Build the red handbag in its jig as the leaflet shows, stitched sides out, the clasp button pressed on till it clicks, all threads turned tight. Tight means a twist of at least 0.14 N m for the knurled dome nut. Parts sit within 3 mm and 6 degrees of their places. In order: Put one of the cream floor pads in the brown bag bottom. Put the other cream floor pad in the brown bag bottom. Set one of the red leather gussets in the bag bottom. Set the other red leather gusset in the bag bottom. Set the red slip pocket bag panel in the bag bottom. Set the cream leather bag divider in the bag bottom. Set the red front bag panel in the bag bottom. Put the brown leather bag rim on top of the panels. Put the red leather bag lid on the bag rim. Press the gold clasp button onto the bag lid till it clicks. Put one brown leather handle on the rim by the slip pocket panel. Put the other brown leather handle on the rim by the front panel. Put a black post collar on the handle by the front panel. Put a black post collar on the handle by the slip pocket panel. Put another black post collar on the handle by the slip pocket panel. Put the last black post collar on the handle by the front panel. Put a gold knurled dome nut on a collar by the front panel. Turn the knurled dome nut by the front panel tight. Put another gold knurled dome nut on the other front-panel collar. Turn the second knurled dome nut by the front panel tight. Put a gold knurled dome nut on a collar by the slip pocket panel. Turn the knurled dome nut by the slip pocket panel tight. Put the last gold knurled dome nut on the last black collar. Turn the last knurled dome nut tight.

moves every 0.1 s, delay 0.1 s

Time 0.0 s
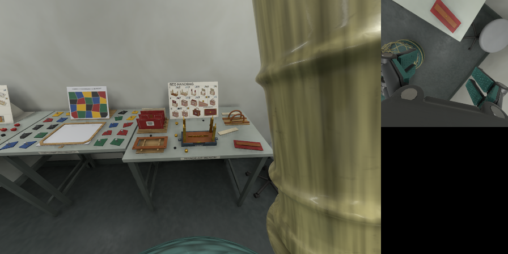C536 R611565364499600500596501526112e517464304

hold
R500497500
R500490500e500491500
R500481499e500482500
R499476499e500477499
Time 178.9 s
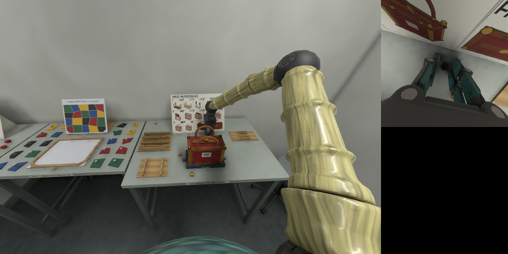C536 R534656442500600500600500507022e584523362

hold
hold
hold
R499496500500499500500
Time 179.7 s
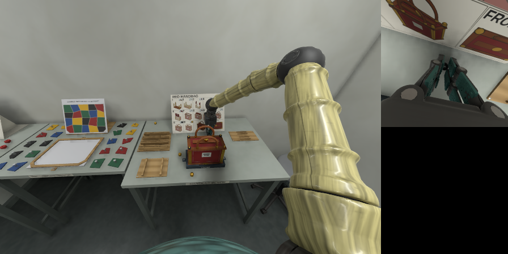C536 R534648441500600500600500509012e586519360

R502454485500495500500e515474480
R504453478500495499500e518471475
R505455472499495499500
R506459466499494500500
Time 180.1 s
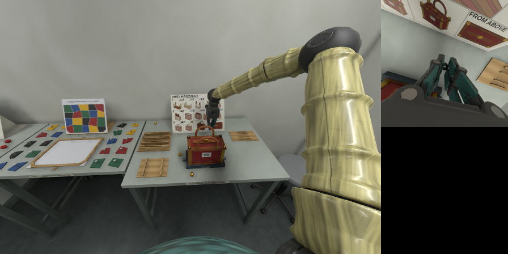C536 R535628432501600501599499516012e594506349

R507464462499494500500
R507468459499495500500e524477468
R507473459499496500500e524481469
R506479464499496500500e520485474
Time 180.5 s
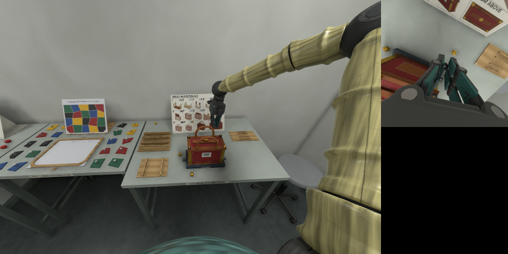C536 R538615418500600501597500523012e602498338

R505486474e513490482
R504491479499498499500e510493486
R504492478499498499500e511494485
R505488470499497500500e515492479
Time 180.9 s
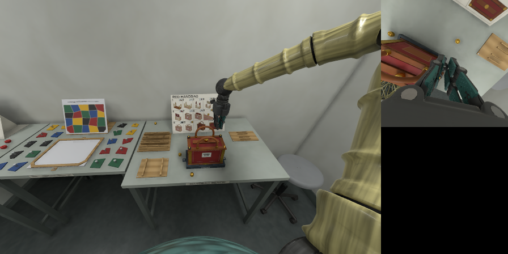C536 R541610406501600500596499527012e609493328

R507484460499496500500e520490471
R508484453500495500500e523490466
R509487450499495500500e525492464
R508495454499494500500e522496470
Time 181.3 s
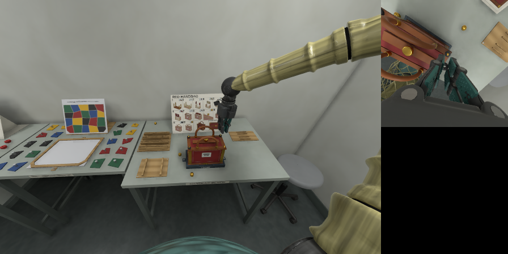C536 R544604388500600501594500533012e618488316

R507507462499494499500e517501481
R504513475499496499500
R501513489499498500500
R500508497
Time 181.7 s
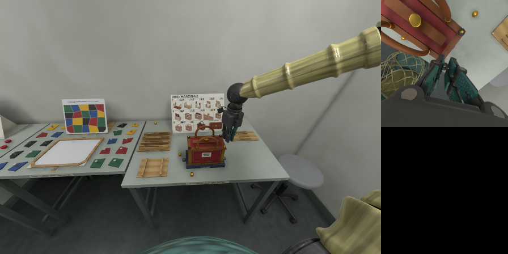C536 R547606374501600500592499540012e625488307

R500503499500499500500
hold
hold
hold
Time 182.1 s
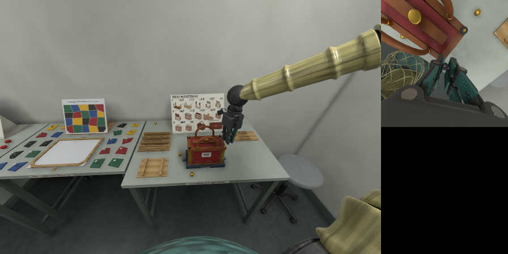C536 R547608374500600500591500541012e625488307

R496507499
R493514497
R494515498
R496512499
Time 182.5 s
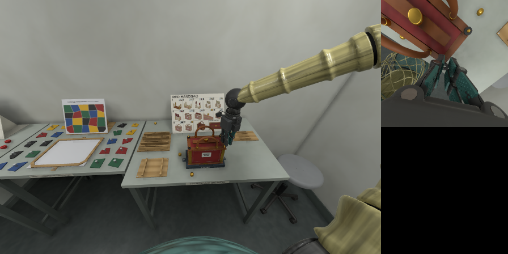C536 R545612373501600500591499541012e623488310

R499509499e500504506
R500507499
R500508499
R499508499
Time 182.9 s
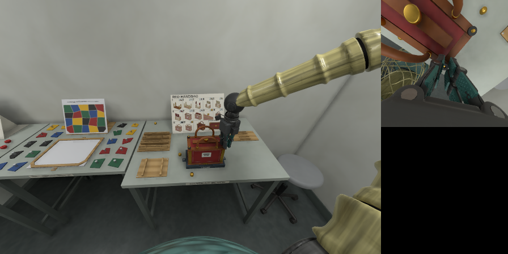C536 R545616373500600500591500541012e622489313

R499505500
hold
hold
hold
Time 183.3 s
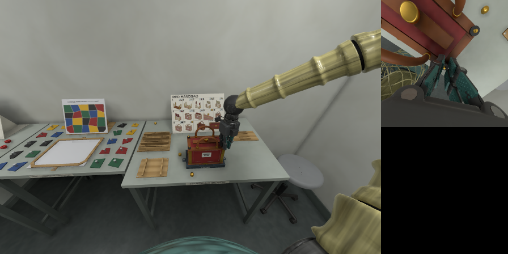C536 R545618373500600500591500541012e621489314

R499500499500500500510
hold
hold
hold
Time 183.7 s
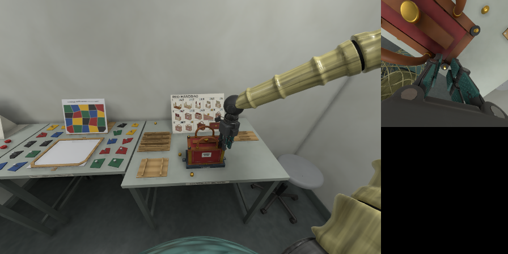C536 R545618373500600500591500541022e621489314

R500498500
R500492500
R500486500
R500480503500497500500e507500492
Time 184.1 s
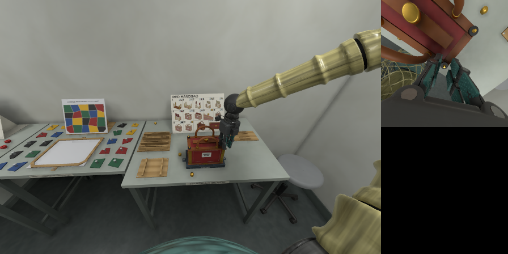C536 R545615373500600500591500541022e622488312

R500478508500492500500e509504494
R501480522500479500500e511513504
R502484537500467499500e511522517
R502493545500459499500e508528526
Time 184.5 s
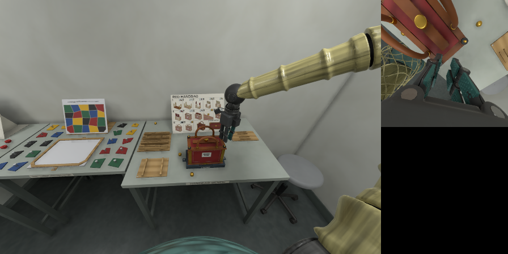C536 R545606383501600500575499566022e627494314

R502501546500458500500e504528528
R502505537500466500500e501523524
R501505527501474500500e500516517
R501505522501478500500e499514515
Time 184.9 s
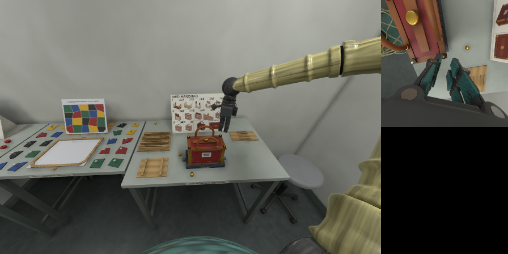C536 R546607399500600499532501595022e627504323

R501507524501477500500e498515516
R502516532501470500500e496521522
R503526540501463500500e493526528
R502535539500464500500e491529530
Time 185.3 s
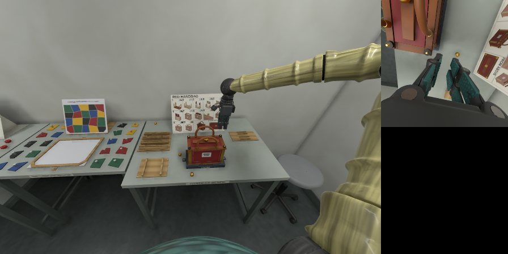C536 R547614412500600499488501599022e626512333

R501542533501469500500e490529529
R501548524501477500500e491528525
R501551517501484500500e491526522
R500549510502490500500e492522518
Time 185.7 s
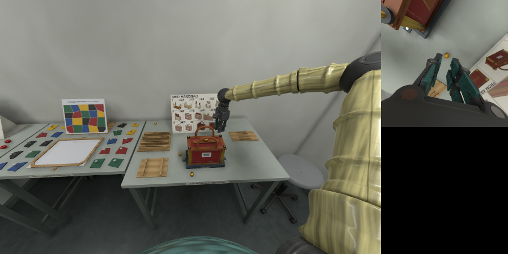C536 R548634424501600499453502588022e621524345

R499542505502495500500e494518514
R499528501501498500500
R500516499
R500506499
